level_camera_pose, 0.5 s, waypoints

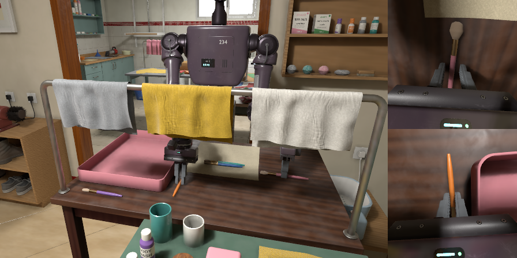R -49 495 807, -5 98 -20, -97 0 23, 10. L 331 490 854, -1 100 -1, 29 1 96, 29. Base. Camera 510, 0 35 94, 100 0 0
R488624452495598480403500523010 L583623464499600499529501596029 B500500500

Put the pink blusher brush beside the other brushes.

R488624452495598480403500523008 L582624464500600500529500596029
